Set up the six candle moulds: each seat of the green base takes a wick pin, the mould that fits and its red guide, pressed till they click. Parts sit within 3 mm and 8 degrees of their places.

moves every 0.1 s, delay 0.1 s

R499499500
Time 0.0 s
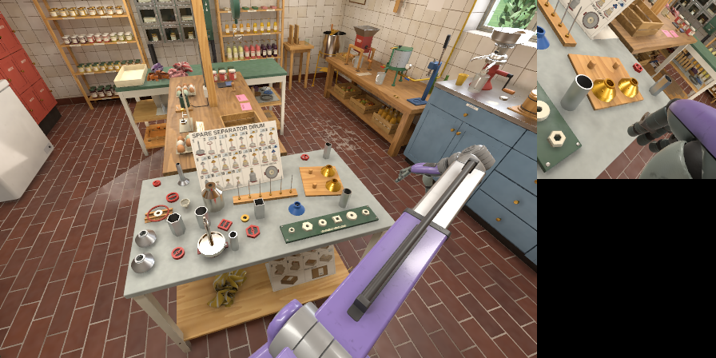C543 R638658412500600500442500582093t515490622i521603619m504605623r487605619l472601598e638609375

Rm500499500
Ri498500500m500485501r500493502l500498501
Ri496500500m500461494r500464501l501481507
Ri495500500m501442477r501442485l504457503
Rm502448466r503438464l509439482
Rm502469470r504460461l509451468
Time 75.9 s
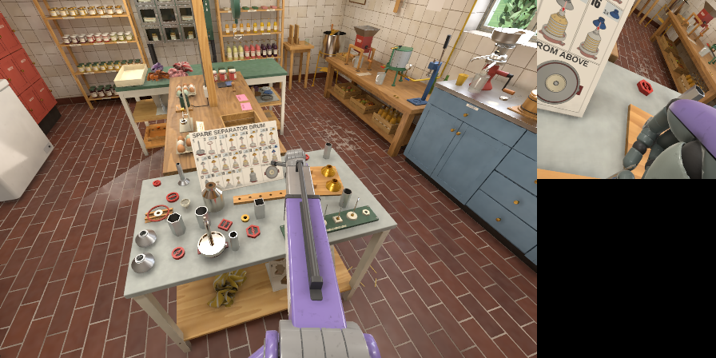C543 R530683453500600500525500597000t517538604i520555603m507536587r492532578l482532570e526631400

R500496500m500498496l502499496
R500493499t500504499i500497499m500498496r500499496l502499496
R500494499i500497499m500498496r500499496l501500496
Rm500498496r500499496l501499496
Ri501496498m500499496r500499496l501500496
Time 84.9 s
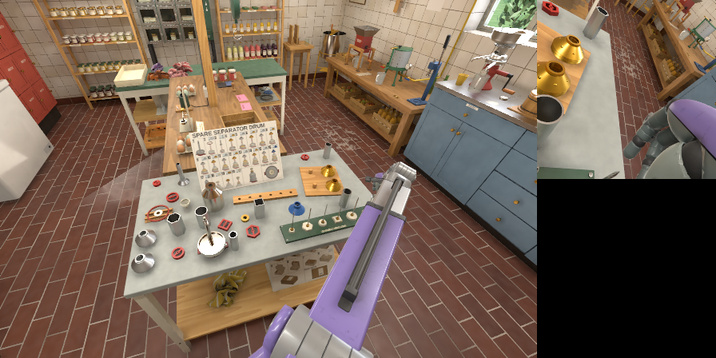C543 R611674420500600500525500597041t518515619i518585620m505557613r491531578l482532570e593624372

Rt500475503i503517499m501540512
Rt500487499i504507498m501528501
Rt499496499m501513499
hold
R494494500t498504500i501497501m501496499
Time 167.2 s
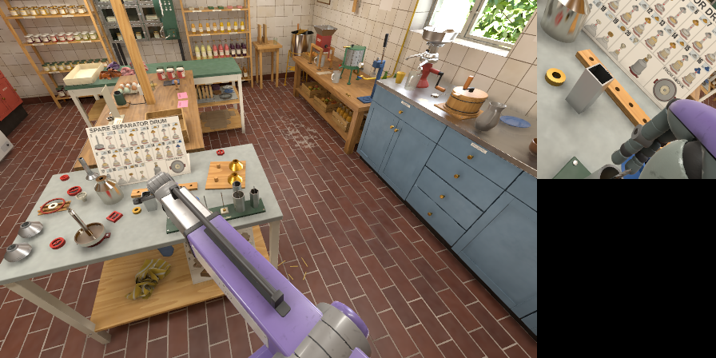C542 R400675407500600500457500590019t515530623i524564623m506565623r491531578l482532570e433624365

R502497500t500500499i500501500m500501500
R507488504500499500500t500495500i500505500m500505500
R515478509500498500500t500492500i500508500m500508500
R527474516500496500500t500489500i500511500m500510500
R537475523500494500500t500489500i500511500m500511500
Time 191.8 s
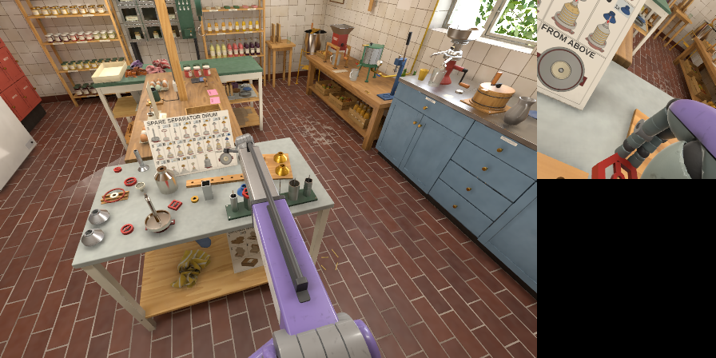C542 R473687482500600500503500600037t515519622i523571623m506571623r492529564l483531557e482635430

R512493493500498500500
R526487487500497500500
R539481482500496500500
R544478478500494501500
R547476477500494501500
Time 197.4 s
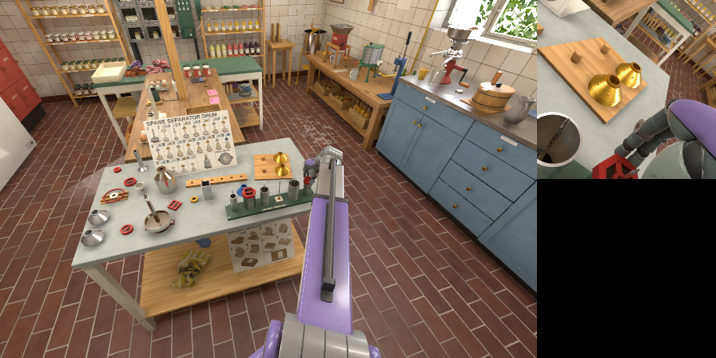C542 R545682451498600500472500596040t514517622i523572623m506572623r492529565l483531557e552631401

Ri500501500m500501500r500500499
Rt501499500m500501500
Rt501496500i500505500m500505500r500500501
Rt501494500i501509500m500508500r500500503l499501504
Rt501496500r499501509l500500506
Rt501499500l500500510
R500491500t501501500i500501500r499501506l500501507
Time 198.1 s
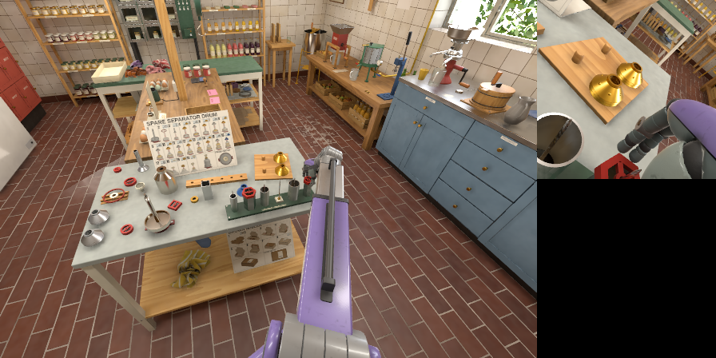C542 R545683450498600499472500596055t514512622i524581623m506581623r492529570l482532561e552631401

R499478500r499502504
R488468499t500501500r500501503l500501502
R471466498r500501503l500500502
R457471499l500500502
R449480499l500500503
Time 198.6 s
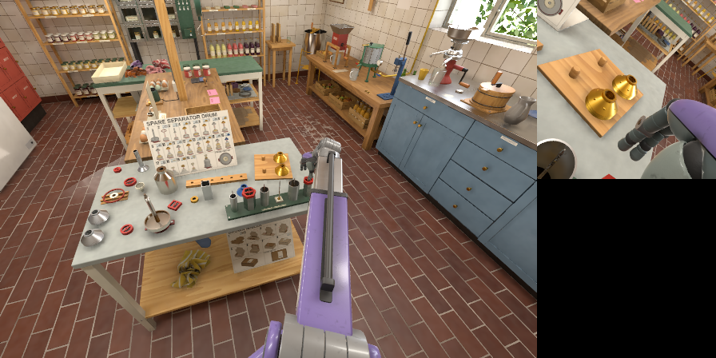C542 R538670450498600499472500596054t515513622i524582623m506582623r491531577l482532568e543619400

R446487498500500500500
R444491498
R444495498
R444498499500500500500
R444501499
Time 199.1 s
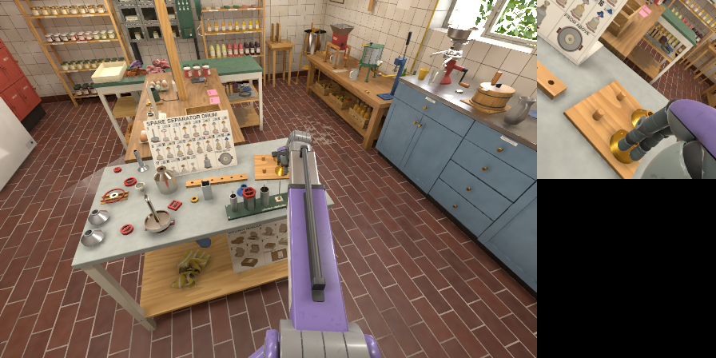C542 R510665449499600499472500596054t515513622i524582623m506582623r491531578l482532570e519616399

R444502498
R445504498
R445505498501500500500
R445506498
R444506498
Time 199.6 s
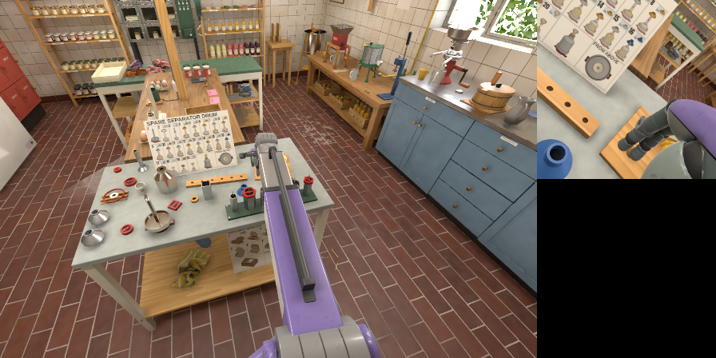C542 R481667448500600500473500596054t515513622i524582623m506582623r491531578l482532570e495618398

R446507499
R446508499
R446509498
R445509498
R446510498500500500500
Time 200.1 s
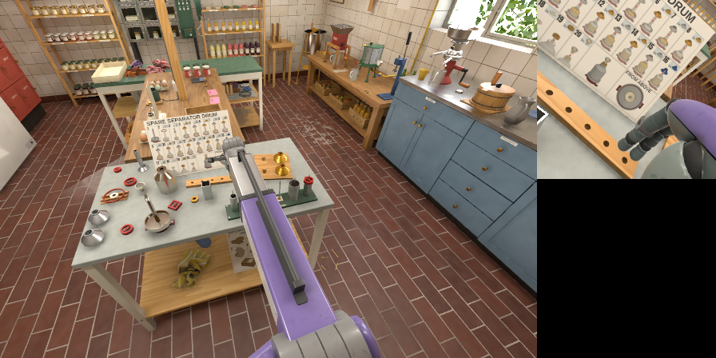C542 R452672448500600500473500596054t515513622i524582623m506582623r491531578l482532570e470622399

R447511498
R453511498
R463512499
R478509499
R491504499
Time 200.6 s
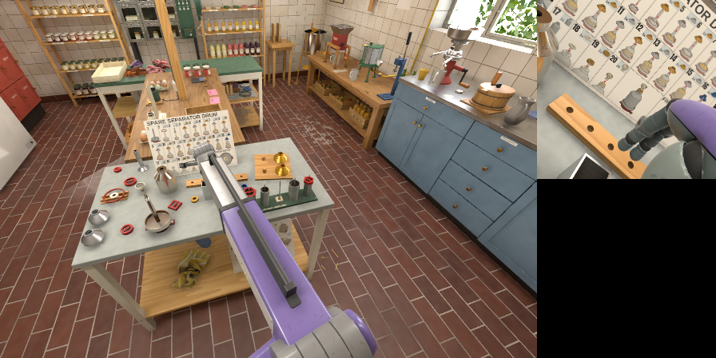C542 R428678447500600500473500596054t515513622i524582623m506582623r491531578l482532570e451627399

hold
hold
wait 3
R502499500
R503498500
hold
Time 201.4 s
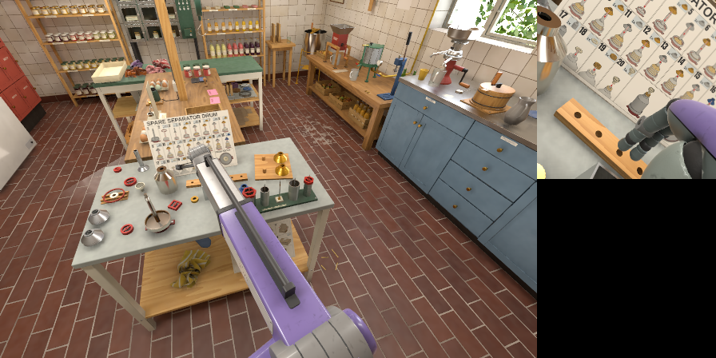C542 R427679447500600500473500596054t515513622i524582623m506582623r491531578l482532570e451628399

hold
hold
R501513499
R501526499
R501530500
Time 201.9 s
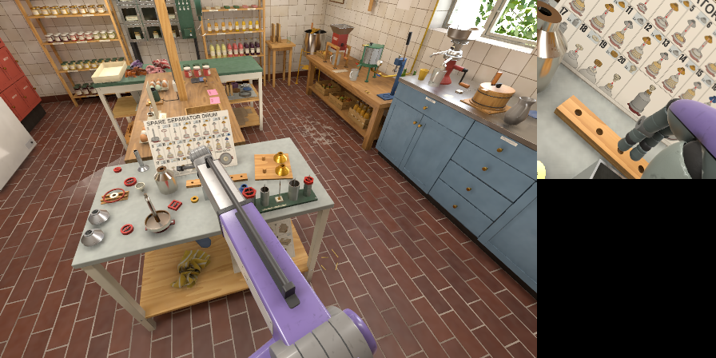C542 R428684447500600500473500596054t515513622i524582623m506582623r491531578l482532570e451632399

R501523500
R501513499
R501504499
hold
Rt500501500m500498500
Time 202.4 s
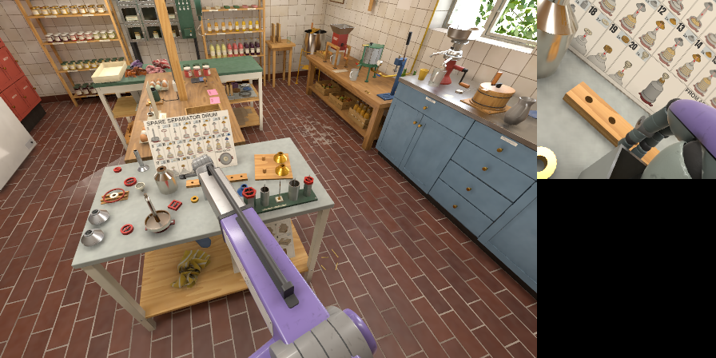C542 R428691447500600500473500596053t515513622i524582623m506582623r491531578l482532570e451638399

Rt500505500i500497500m500495500
Rm500495500
Ri500497500m500495500
Ri500497500m500495500
Ri500496500m500495500
Rt500501500i500495500m500494500
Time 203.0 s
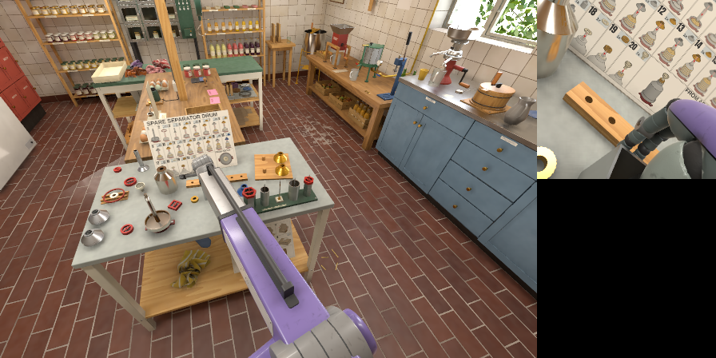C542 R428691447500600500473500596042t515518622i524577623m506573623r491531578l482532570e451638399

Rt500502500i500494500m500494500
Rt500504500i500494500m500494500
Rt500499500i500494500m500500499
Ri500494500
Rt500503500i500498500m500497499
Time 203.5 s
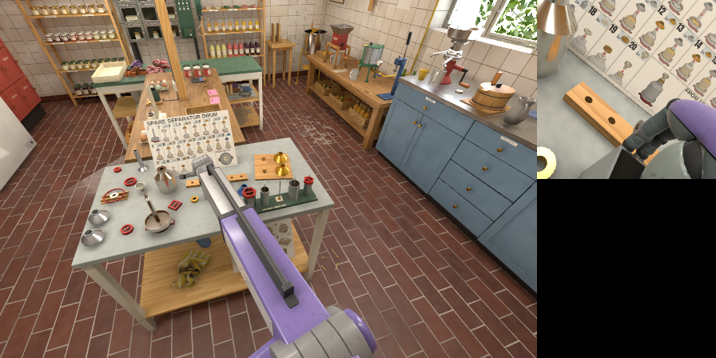C542 R428691447500600500473500596038t515517622i524569623m506570623r491531578l482532570e451638399

Rt501514497i499495499m500492498r500499498l501500499
Rt502523494i499491498m500488497r500499496l501499496
R501498499t502527492i499488497m500486496
R501493499i499488497r500499496l501499496
R501487499t502526492i498487497m499486495r500499496l501500496
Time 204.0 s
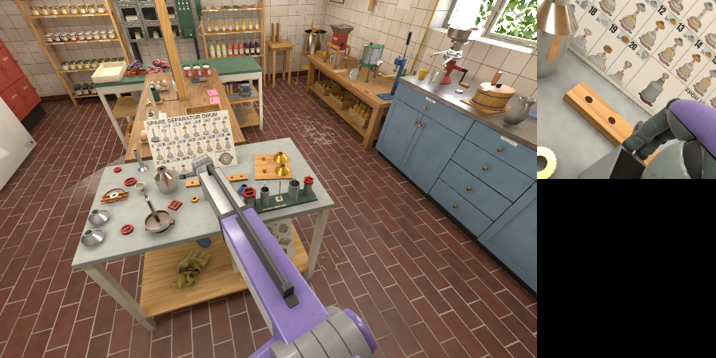C542 R428690447500600500473500596034t515520622i524568623m507568623r491530575l483531566e451637399

R501480500r500499496
R501475500r500499496l501500496
R501473499r500499496l501500496
R501474499
R501483499r500499496l500500497
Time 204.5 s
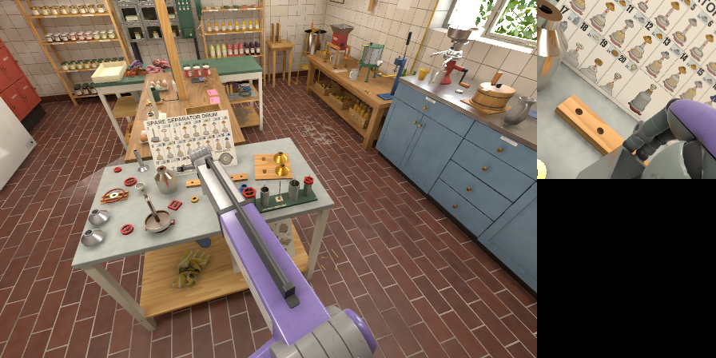C542 R428678447500600500473500596034t515520622i523568623m506568623r492529569l484531560e452627399

R501493500
Rr500500496l500500498
hold
hold
R512489501500499500500m500486494r500500497
R525479503
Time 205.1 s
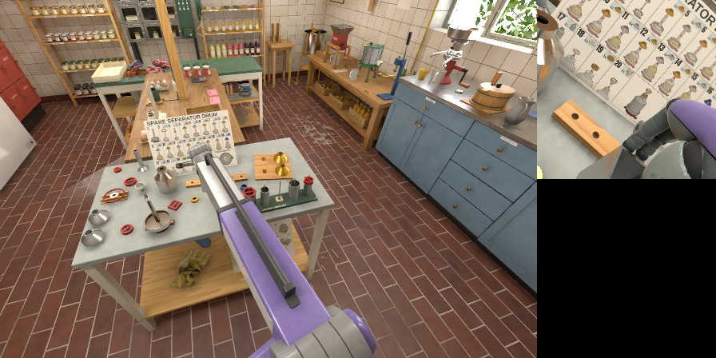C542 R428677447500600500472500596034t515520622i523568623m506568623r492528566l483531557e453625400

R539475504
R548476505500500499500
R555477504
R556478503
R555479500501499500500
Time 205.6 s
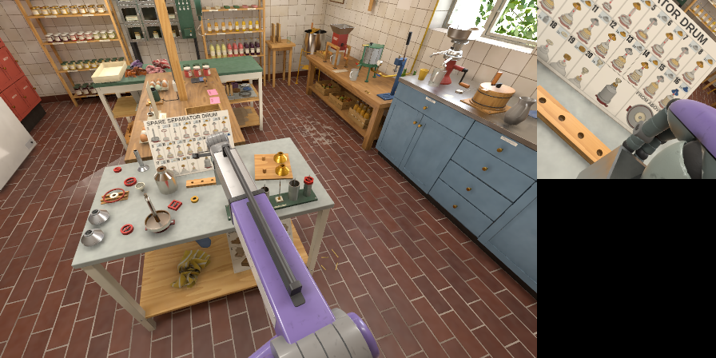C542 R450665449501600500472500596034t515520622i523568623m507568623r492528565l483531556e474615401

R556481498501499499500
R558481496
R557482495
R556484492500500499500
R556485490
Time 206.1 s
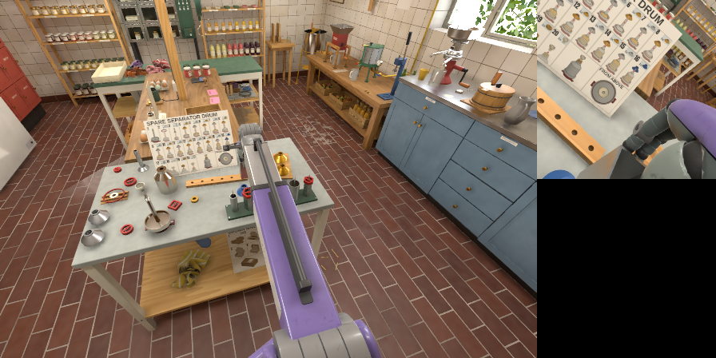C542 R479656449501600501471499596034t515520622i523568623m507568623r492528565l483531556e498608398

R556488487500499499500
R556492485
R553500484
R547512484500500499500
R530531489
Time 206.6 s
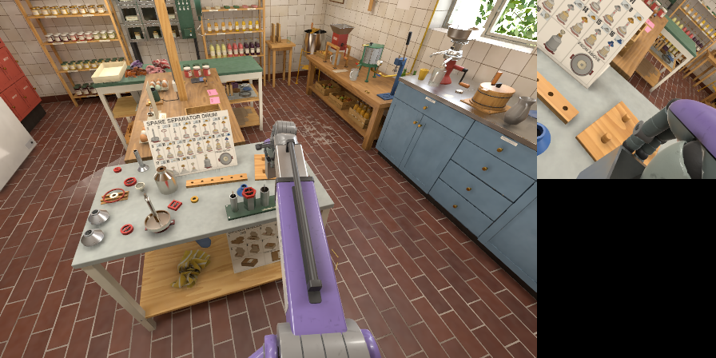C542 R507653442502600501470499595034t515520622i523568623m507568623r492528565l483531556e521607390

R512546495
R501548499
R499537500
R500520499
R500506499
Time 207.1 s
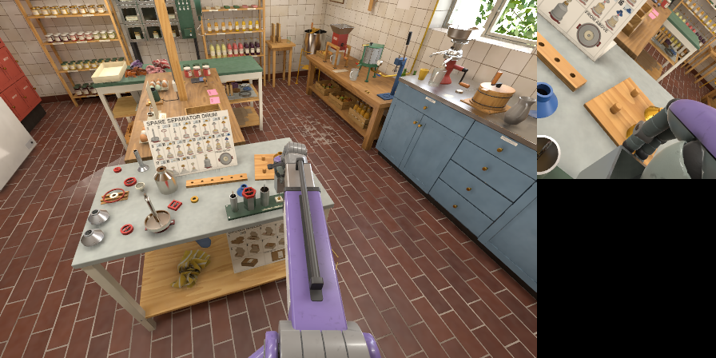C542 R512673440502600501470500595034t515520622i523568623m507568623r492528564l483531556e523624389

hold
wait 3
Ri499488497m499485494r500501498
R499499499
hold
hold
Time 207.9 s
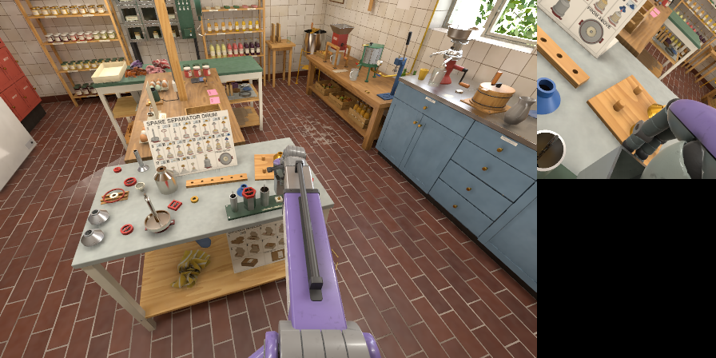C542 R512674440503600501470500595033t515520622i524568623m507568623r492529564l483531556e523624389

hold
R501512500
R501525500499501500500
R501527500
R500522500
R500517500
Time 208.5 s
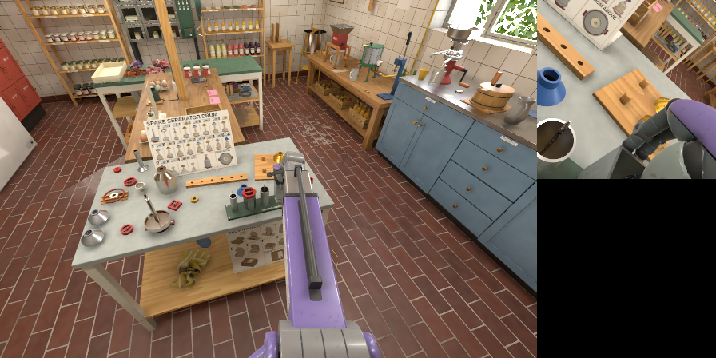C542 R512683440503600500471501596033t515520622i524568623m507568623r492529564l483531556e523632390

R500514499
R501507499
hold
hold
Rt502520495i499492499m499488496
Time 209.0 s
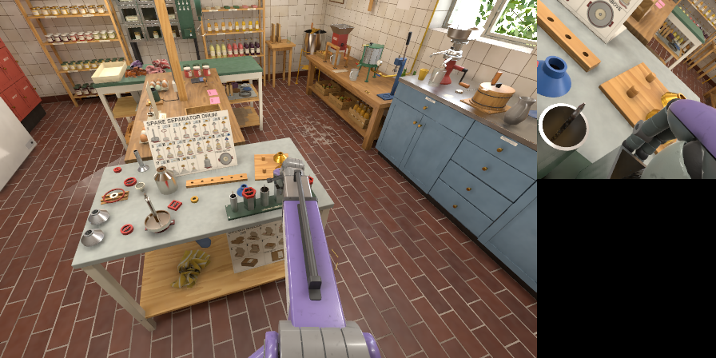C542 R512688441503600500471500596033t515520622i524568623m507568623r492529564l483531556e523635390

Rt501507499i500497500m500496499r500500499
Rt500499500i500501500m500501500r500500499l499500500
Rr499500500l499500500
Rt500499500m500501500r499500500l501500500
Ri500501500m500501500r500500501l501500500
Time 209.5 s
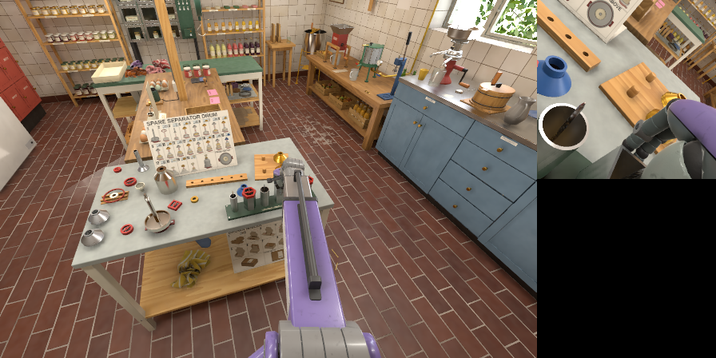C542 R512688441503600500471500596038t516517622i524570623m507570623r492529564l483531556e523635390

Rt500498500i500503500m500503500r501500500
Rt500495500i500508500m500508500r500500503l500500502
Rt499497500r499501506l500500508
Rt499500500l500500510
R500497499t499503500l500500506
R501484498500500501500r500501503l500500506
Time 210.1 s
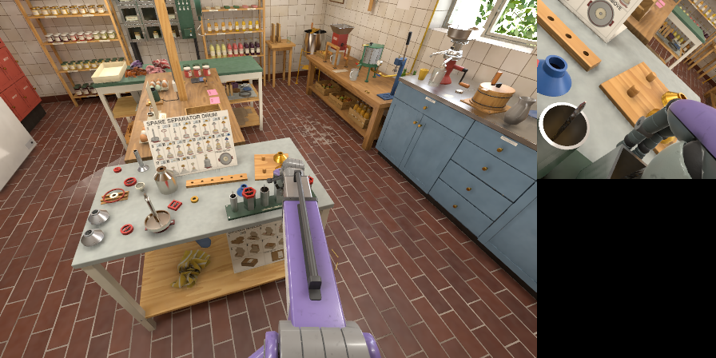C542 R512688440503600500471501596048t515515622i524578623m507578623r491530571l483531563e523635390

R502472496500500503500r500501503l500500505
R502477497r500501503
R501490498r500501503
Rl500501502
Rr500500502
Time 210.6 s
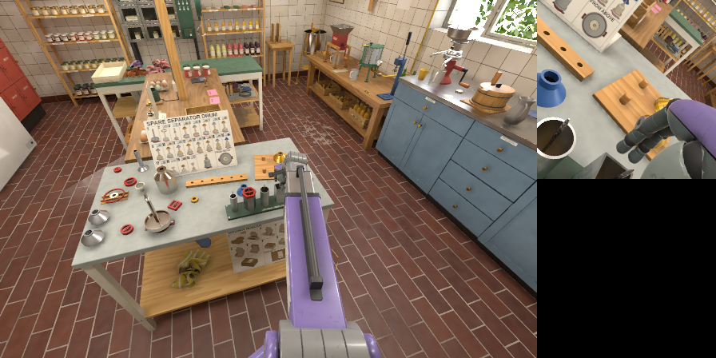C542 R513680440500600500471500596047t515517622i524578623m507578623r492531577l482531568e524629389

Rt500501500i500498500m499498500l500502502
Rt500504500i500495500m499494500l500501502
Rt500508500i500491500m500491500
Rt500510500i500490500m500489500
Rt500510500i500495500m500495500
Rt500504500i500496500m500496500
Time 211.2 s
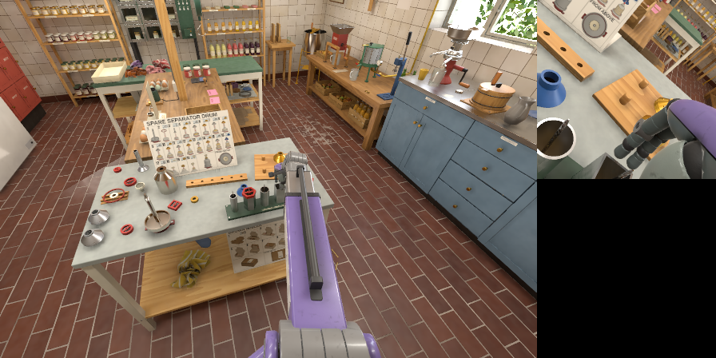C542 R513680439500600500471500596028t515525622i524568623m506568623r492531578l482532570e524629389

Rt500500499i500499500
Rt501505498i499495500m500495499r500500499l501500499
R500501500t501509497i499494499m500494498r500499497l501500498
R500507500t501507498i499496499m500497498
R500513500t500500501i500501500m500502500r500500499l500500501
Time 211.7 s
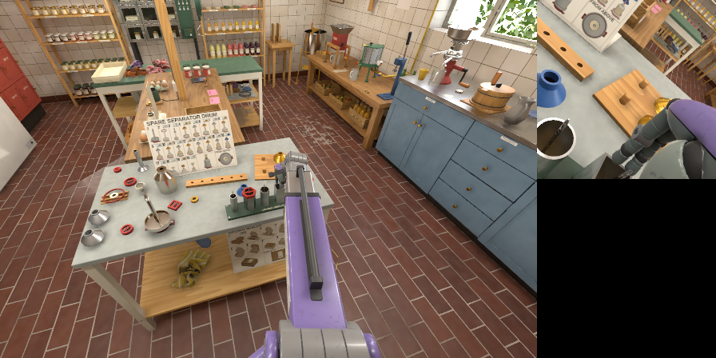C542 R513680440500600500471500596014t516533620i523562623m506562622r492531577l482532569e524630389

R500511499t499494502i501505500m500506501r500501501
R501508498t499493502i501505500l500501502
R500499499t499493501i501507501
R500491500t499491502i501508502m500505502
R500489500t499491502m500505502
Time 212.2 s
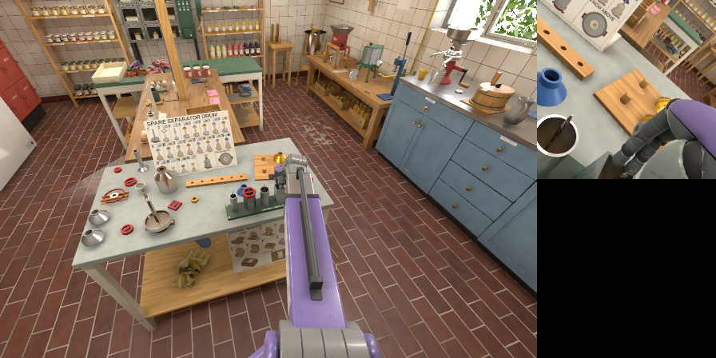C542 R512681440500600501471499596019t515532621i524566622m506565622r492532578l482532570e524629389

Rt500497501i500501500m500501501
Rt500501500i500498500
hold
Rt500502500
R494497498500499500500t500498500i500502500m500503500
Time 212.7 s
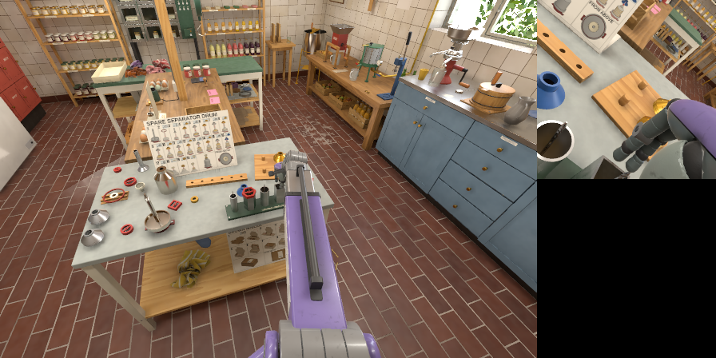C542 R512679440500600500471500596026t515527622i524568623m506568623r492532578l482532570e524628389

R482492495500498500500t500494500i500506500m500506500
R468488491500497500500t500490500i500510500m500510500
R456488488500496500500t500489500i500511500m500511500
R448488486500495500500t500488500i500511500m500511500
R446488486500495500500t500490500i500509500m500509500
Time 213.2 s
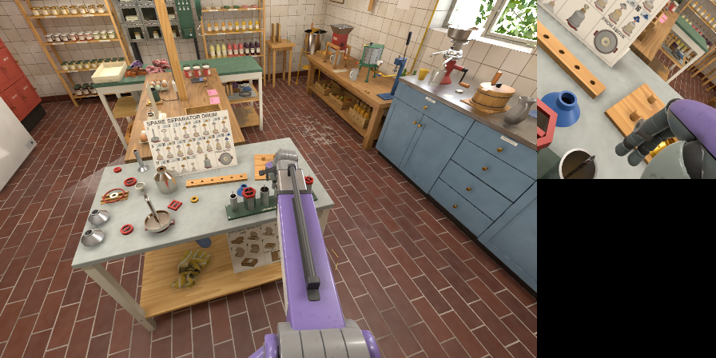C542 R498675436501600500466500594047t515517622i524579624m506579623r492532578l482532570e511624385

R446487486500495501500
R446486486500495501500
R447485486500495501500
R447484486500495501500
R447483486500495501500
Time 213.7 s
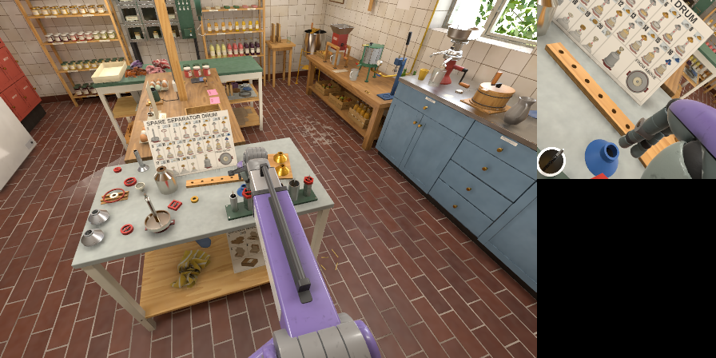C542 R470668428500600500458500591062t515509622i524586623m506586623r492532578l482532570e490618380

R447482486500495501500
R447482486499495500500
R447481487499495500500
R448482487500495501500
R448482486500495501500
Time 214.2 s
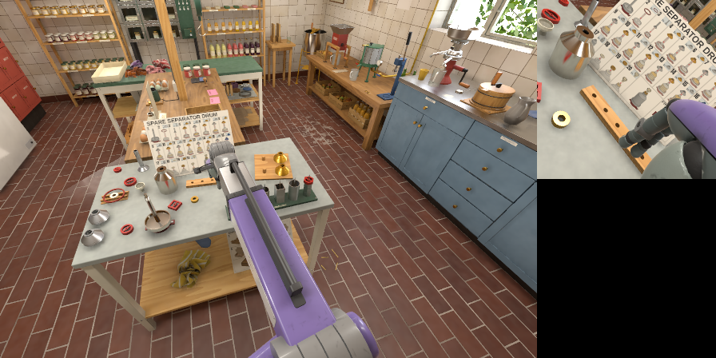C542 R442659421501600500450501587062t515509622i524586623m506586623r492532578l482532570e468610376

R448482486500495501500
R448483487500495501500
R447484486500495501500
R447485486500495501500
R447488486500495501500
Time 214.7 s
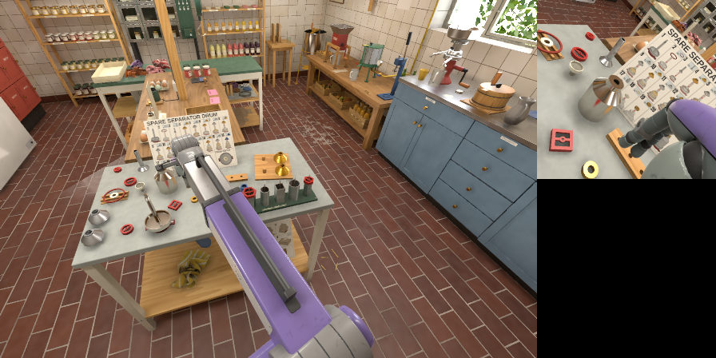C542 R415650414501600500443500582062t515509622i524586623m506586623r492532578l482532570e446603373

R447490486500494501500
R446493486500494501500
R446496486500495501500
R446501486500495501500
R447507486500495501500
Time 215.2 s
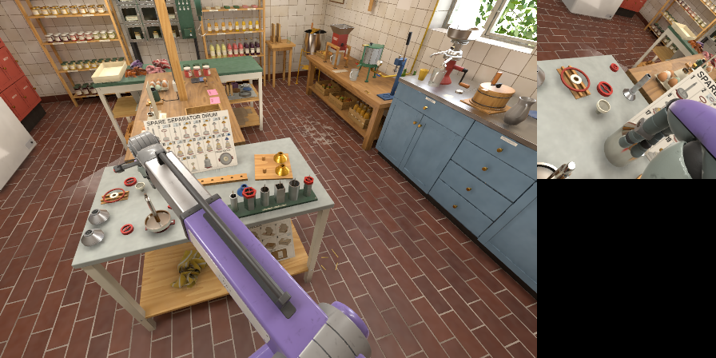C542 R386647406500600500436500576062t515509622i524586623m506586623r492532578l482532570e422601370

R449515486500495500500
R453524487500496500500
R458532489500496501500
R465540491500496501500
R472546493500497501500
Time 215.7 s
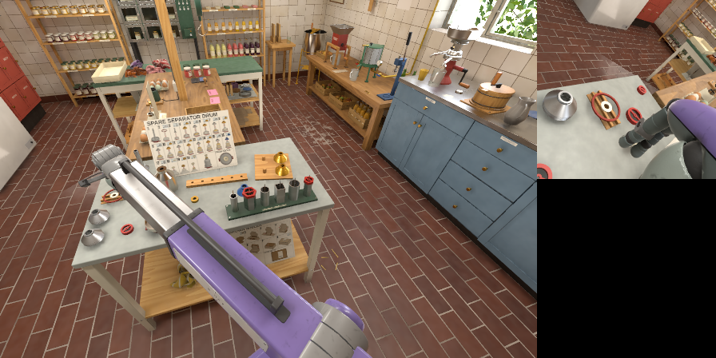C542 R361659400501600500430501571062t515509622i524586623m506586623r492532578l482532570e402613367

R479550494500498501500
R486552496
R490554496500499501500
R494550498
R498541499
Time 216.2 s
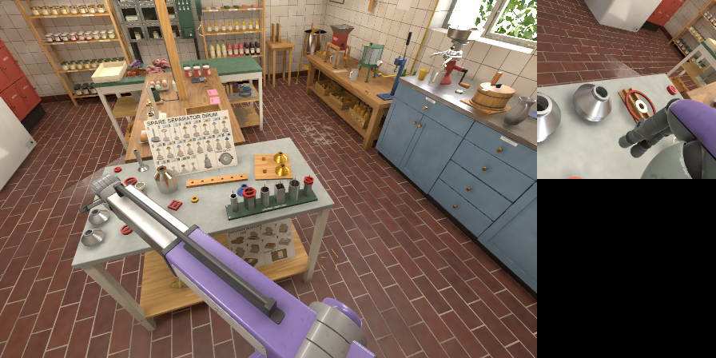C542 R351686397501600500427501569062t515509622i524586623m506586623r492532578l482532570e394636366

R501528500
R502512499
R502501500
hold
hold
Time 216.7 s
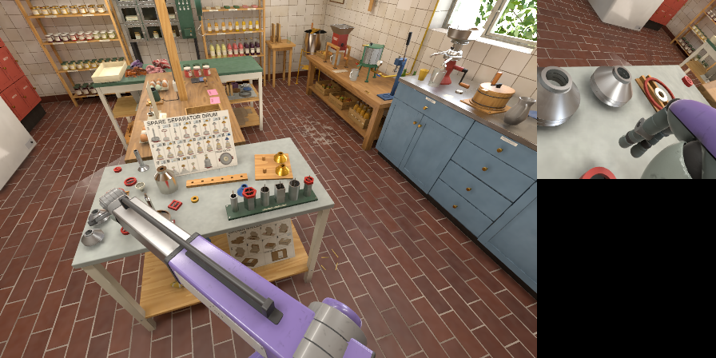C542 R351696397500600500427500569062t515509622i524586623m506586623r492532578l482532570e394643366

hold
hold
R502498500
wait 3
R502510500
R502521500
R502524500
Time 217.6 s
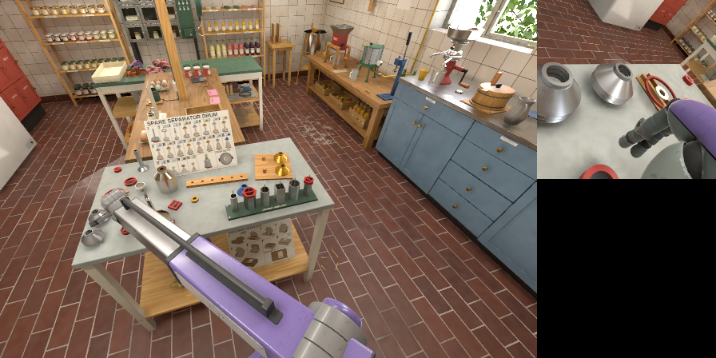C542 R351700397500600500427500569062t515509622i524586623m506586623r492532578l482532570e394646366

R502520500
R502511500
hold
hold
Rt500503500i500503500m500498500
Rt500506500i500500499m500495500
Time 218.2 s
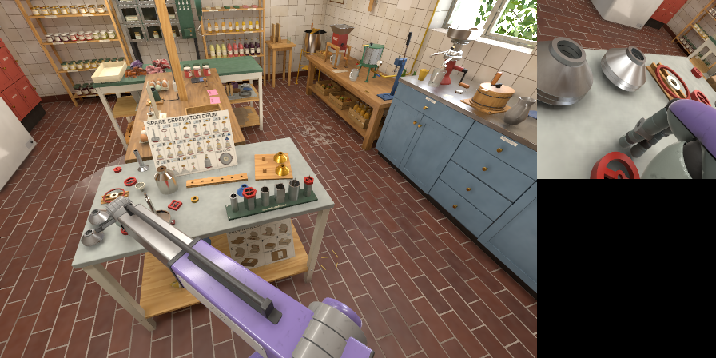C542 R352706397500600500427500569062t515509622i524586623m506586623r492532578l482532570e395651366

Ri500499500
Ri500497500m500494500
Ri500495500m500494499
Ri500496500m500494500
Rt500501500i500497500m500494500
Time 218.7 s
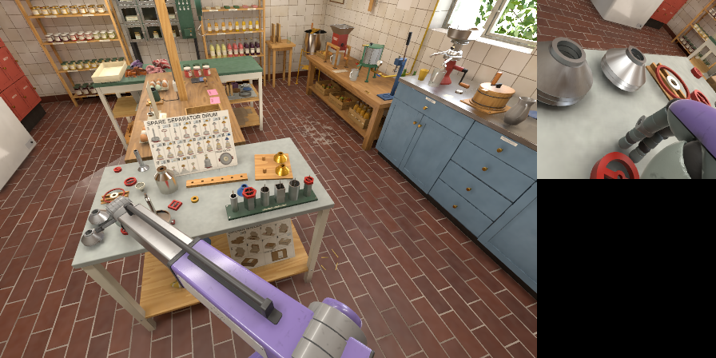C542 R352706397500600500427500569050t515515622i524582623m506577623r492532578l482532570e395651366

Rt500502500i500496500m500495500
Ri500496500m500494500
Rt500498500i500496500m500499500
Ri500496500
Ri500495500m500500499
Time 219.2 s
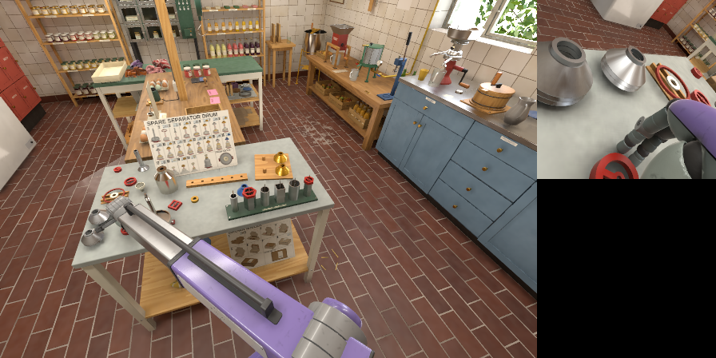C542 R352706397500600500427500569047t515514622i524577623m506573624r492532578l482532570e395651366

Ri500494500
Ri500494500
Ri500494500
Rt501509499i499496500m500497500
Rt502521496i499492499m500491498r500499497l501499498
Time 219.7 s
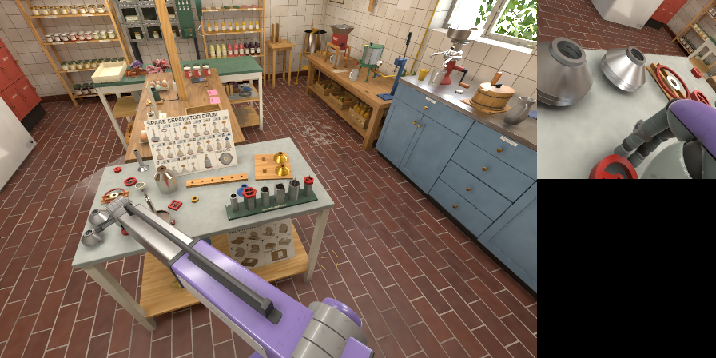C542 R352706397500600500427500569044t515513622i524571623m506572623r492532578l482532570e395651366

Rt503532492i498486497m499486496r500499496l502499496
R501498500t503532491i498483496m499486495r500499496
R501493500t501523494i498487497m500490496r500499496l502500496
R502487500t501521495m500491497r500499496l501499496
R502480499i498488498r500499496l501499496
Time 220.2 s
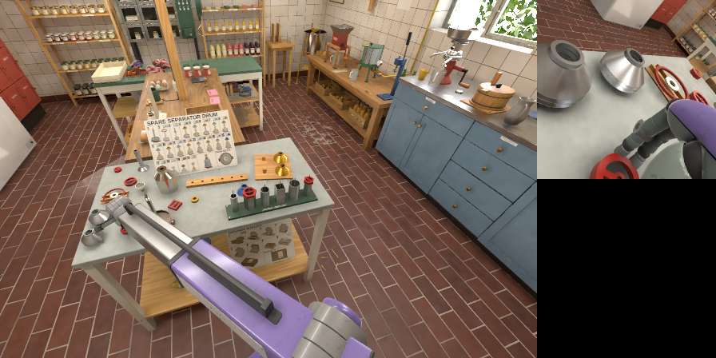C542 R352704397500600500427500569040t515516622i524571623m506571622r492530573l483531564e395649366

R501476499t502522495r500499496l501499496
R501473500r500499496l501500496
R501474500r500499496
R502483500r500499496l500500498
Rr500500496l500500498
